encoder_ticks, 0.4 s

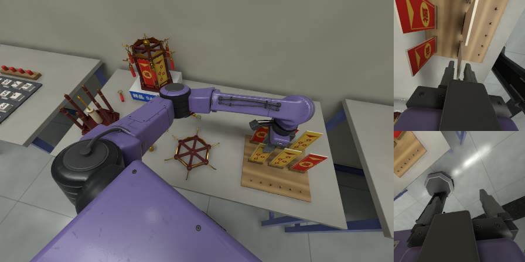R joints 135 100 74 125 -6 -162 101, 330 -419 353, 0 0 -100, 0 -100 0, 94. L joints 72 17 103 88 -67 -120 43, 492 3 163, -1 0 -100, -92 -40 1, 26. Torso joints 809. Base. Head 37 57. Camera 106 42 711, 43 33 -84, 61 -80 0
3585,3191,2894,3476,1977,205,3200,94,2864,2240,3221,3052,1288,688,2534,26,809,0,0,2048,2472,2700

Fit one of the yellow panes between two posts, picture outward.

3584,3191,2895,3476,1977,204,3201,94,2845,2241,3223,3052,1257,706,2519,0,809,0,0,2048,2472,2700
